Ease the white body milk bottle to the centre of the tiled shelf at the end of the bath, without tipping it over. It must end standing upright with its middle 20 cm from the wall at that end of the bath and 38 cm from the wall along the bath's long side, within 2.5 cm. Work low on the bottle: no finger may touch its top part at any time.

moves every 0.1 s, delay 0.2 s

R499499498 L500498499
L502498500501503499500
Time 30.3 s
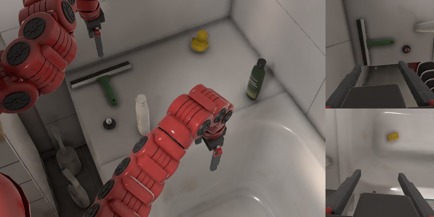C557 R532762380500600500541500409080e497694344 L445763484500600500541500409080e441662445

L505498501501507497500
L508498502502512495500e496499503
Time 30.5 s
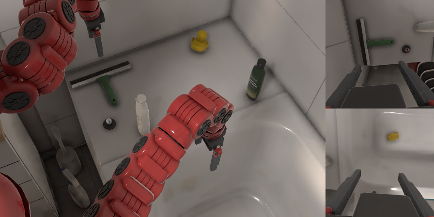C557 R532762380500600500541500409080e497694344 L446763484500600500541500409080e441662445

L512498502502517493500e495499503
L514498502502521492500e495500503
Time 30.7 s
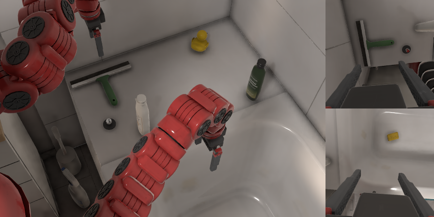C557 R532762380500600500541500409080e497694344 L447763484502600500536500407080e440662446

L515498500502523491500e494501505
L515498498502523490500e492501504
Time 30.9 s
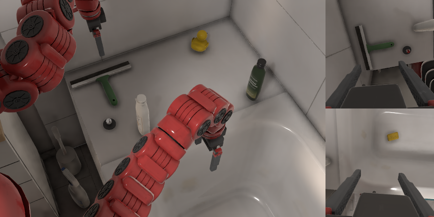C557 R532762380500600500541500409080e497694344 L448763485505600501529500404080e440662446

L514498496501523489500e490501505
L514498494501523488500e488502507
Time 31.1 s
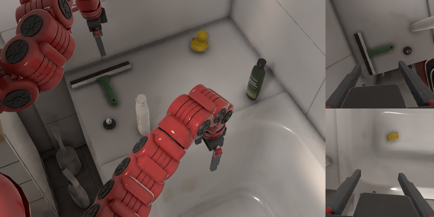C557 R532762380500600500541500409080e497694344 L451763485511599501514500401080e438662447

L514498492500523488500e488502510
L513498490499523487500e485501512
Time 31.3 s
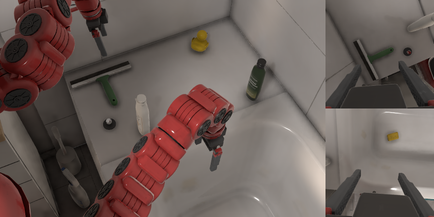C557 R532762380500600500541500409080e497694344 L454763485517599500502500400080e436662447

L513498488498522487500
L513497485497522487500
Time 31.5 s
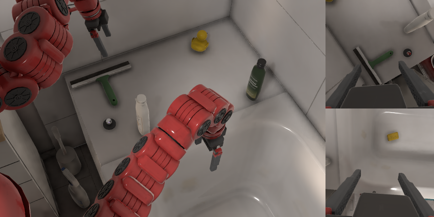C557 R532762380500600500541500409080e497694344 L456763484523597498490500401080e434662449

L512497483496521487500
L512496481495521486500e495512509
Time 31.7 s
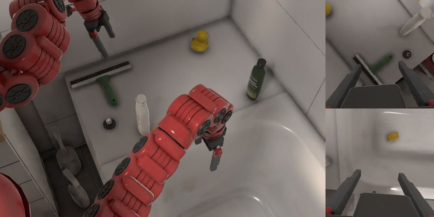C557 R532762380500600500541500409080e497694344 L458763482529596493478500402080e432662451

L511496480494521486500e499517507
L511496478494520486500
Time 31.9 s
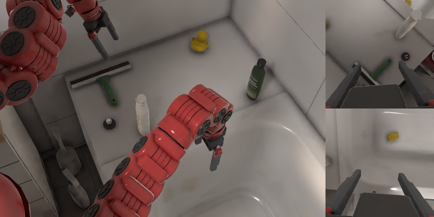C557 R532762380500600500541500409080e497694344 L460763479534593488467499406080e430663453

L511497476493520486500
L512497472491519485500
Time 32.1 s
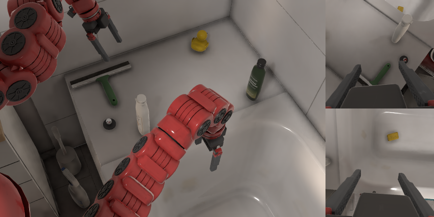C557 R532762380500600500541500409080e497694344 L462762477539590481457500410080e430666454

L511496472490519485500
L511496471489518485500
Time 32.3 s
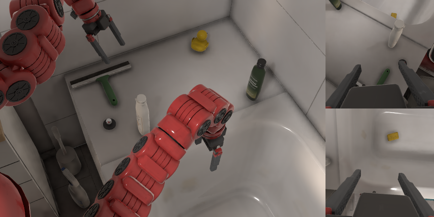C557 R532762380500600500541500409080e497694344 L463762474542587475450500414080e430667454

Re503500500 L512495469487517484500e496534511
L512496468486515484500e494539511
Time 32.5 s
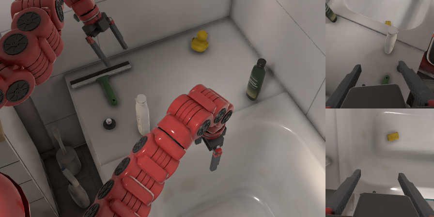C557 R532762380500600500541500409080e497694344 L465762469547581464439500421080e430672456

L513495469484514484500e489544511
L512496470484512485500e486547509
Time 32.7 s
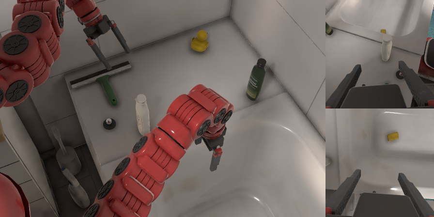C557 R532762380500600500541500409080e497694344 L467761466549576457434500425080e429675457

R499499499 L512495476486509487500e483547506
L509495480489506490500e484539502
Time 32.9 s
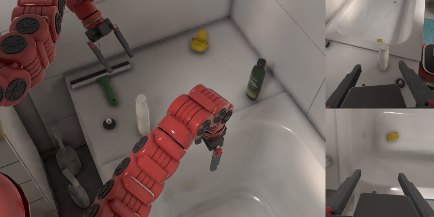C557 R532762380500600500541500409080e497694344 L469761460551566446428500431080e427684460

L506495487e489527499
Le494515498
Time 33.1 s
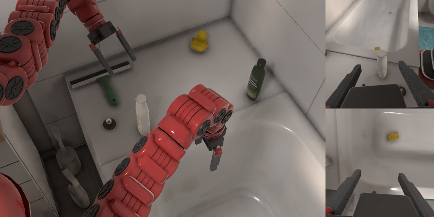C557 R532762380500600500541500409080e498694344 L471761457553559439424499435080e425690460

hold
L500498497
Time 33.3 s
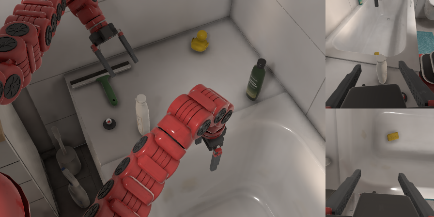C557 R532762380500600500541500409080e498694344 L472760456553556437424500435080e424693460

hold
hold
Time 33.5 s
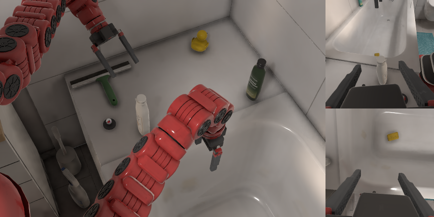C557 R532762380500600500541500409080e498694344 L472760456554556437424500435080e423693460

L499499498
hold
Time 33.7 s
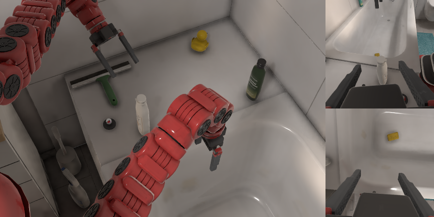C557 R532762380500600500541500409080e498694344 L472760456554556437424500435080e424693460

hold
R500501498e502504500 L499501498e499506500
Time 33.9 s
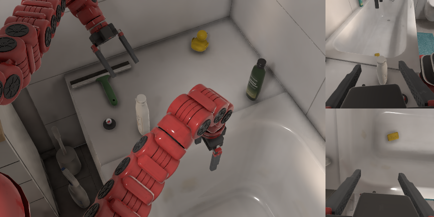C557 R532762380500600500541500409080e498694344 L472760456554556437424500435080e424693460

R500506498e502508500 L499506498e499510500
R499513499e502515500 L499512498e499516500
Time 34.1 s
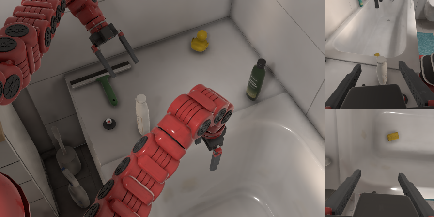C557 R532762380500600500541500409080e498694344 L472760456554556437424500435080e423693460

R499519499e502521500 L499519498e499523500
R499526499e502526500 L499525498e498532499
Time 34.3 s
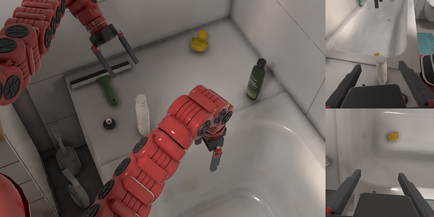C557 R532764380500600500541500409080e498695344 L472762456554556437424500435080e423695460

R499530499e502529500 L500529498e495541497
R499530499e502529500 L500529498e495540497
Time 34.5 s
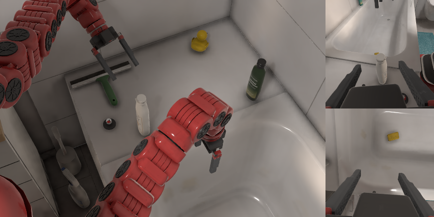C557 R532767380500600500541500409080e498699344 L472766456554556437424500435080e423699460

R499528499e502528500 L500527499e495537498
R499525499e502527500 L500524499e499529500
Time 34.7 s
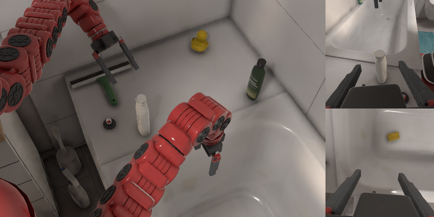C557 R532771380500600500541500409080e498701344 L472770455553556437424499435080e423702460

R499525498e502527500 L500525498e500528500
R500525498e502527500 L500524498e500527500
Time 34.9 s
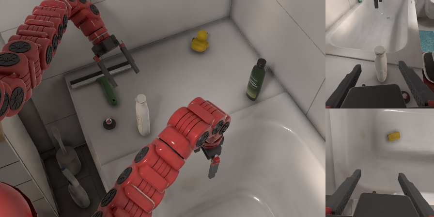C557 R532777380500600500541500409080e498708344 L472775456554556437424500435080e422711459

R500523498e502525500 L499523498e501525500
R499525499e502526500 L499524498e499528500
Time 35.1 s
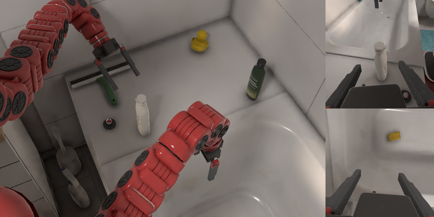C557 R532781380500600500541500409080e498712344 L472779456554556437424500435080e422715459

R499523499e502525500 L499523498e501525501
R499524499e502526500 L499524498e500526500
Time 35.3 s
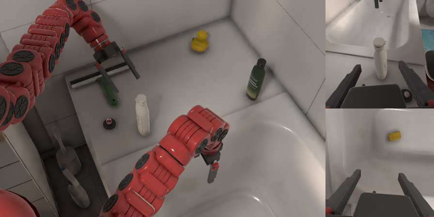C557 R532785380500600500541500409080e498716344 L472783456554556437424500435080e422718459

R499524499e502526500 L499523498e501525501
R499525499e502526500 L499524498e500527500
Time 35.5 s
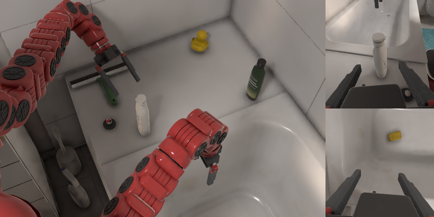C557 R532788380500600500541500409080e498718344 L472786456554556437424500435080e422721459

R499525499e502527500 L500524498e500527500
R500525499e502527500 L500524498e500527500
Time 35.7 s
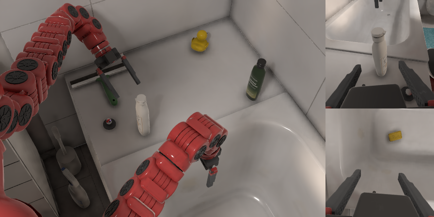C557 R532793380500600500541500409080e498724344 L472791456554556437424500435080e422726459

R500524498e502526500 L500524498e500526500
R500524499e502526500 L499523498e500526500
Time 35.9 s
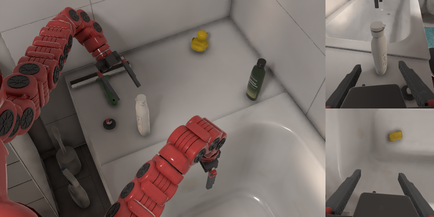C557 R532797380500600500541500409080e498728344 L472795456554556437424500435080e422731459

R499523499e501525499 L499523498e501525500
R499524499e501526500 L499523498e501526501
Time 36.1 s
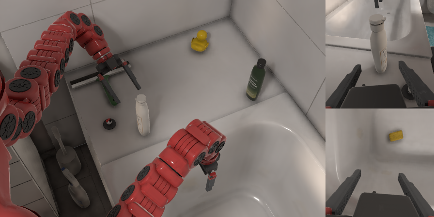C557 R532800380500600500541500409080e498732344 L472799456554556437424500435080e422734459

R499525499e501526499 L500524498e501526501
R500526498e502527499 L500525498e499528500
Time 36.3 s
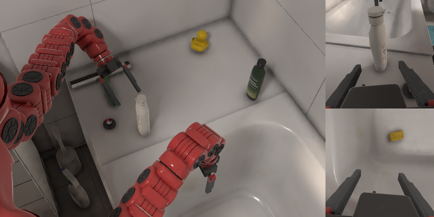C557 R532804380500600500541500409080e498735344 L472803456554556437424500435080e422738459

R500525499e502526499 L499524498e500527500
R499524499e502526500 L499524498e500527500
